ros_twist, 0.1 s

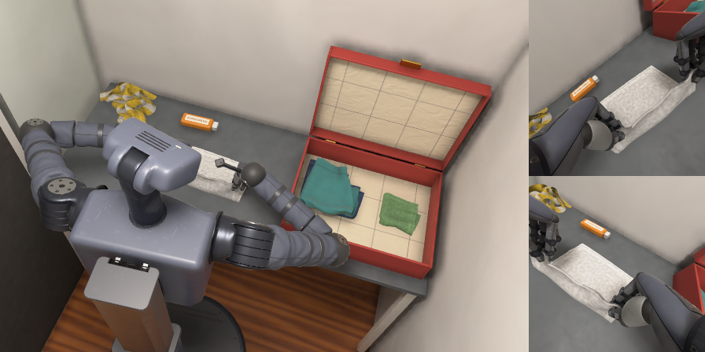R 433 -109 85, -16 27 -95, 99 2 -16, 0, tips 15 40 125, 21 53 126, 5 51 125, -12 47 122, -28 49 109. L 460 78 87, -22 -13 -97, -94 29 17, 0, tips 14 -41 125, 20 -52 126, 4 -54 126, -13 -47 122, -27 -49 110. Base. Camera -425 -290 1484, 55 6 -83, 20 -98 7

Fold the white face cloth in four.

right_twist: {linear: {x: 0.088, y: -0.018, z: 0.016}, angular: {x: -0.06, y: 0.05, z: 0.05}}
right_gripper: {position: 0.000}
right_thumb: {thumb_x: 0.000, thumb_y: 0.000, thumb_z: 0.000}
right_index: {index_x: 0.000, index_y: 0.000, index_z: 0.000}
right_middle: {middle_x: 0.000, middle_y: 0.000, middle_z: 0.000}
right_ring: {ring_x: 0.000, ring_y: 0.000, ring_z: 0.000}
right_little: {little_x: 0.000, little_y: 0.000, little_z: 0.000}
left_twist: {linear: {x: 0.104, y: -0.019, z: 0.016}, angular: {x: 0.00, y: 0.00, z: 0.00}}
left_gripper: {position: 0.000}
left_thumb: {thumb_x: 0.000, thumb_y: 0.000, thumb_z: 0.000}
left_index: {index_x: 0.000, index_y: 0.000, index_z: 0.000}
left_middle: {middle_x: 0.000, middle_y: 0.000, middle_z: 0.000}
left_ring: {ring_x: 0.000, ring_y: 0.000, ring_z: 0.000}
left_little: {little_x: 0.000, little_y: 0.000, little_z: 0.000}
cmd_vel: {linear: {x: 0.000, y: 0.000}, angular: {z: 0.00}}
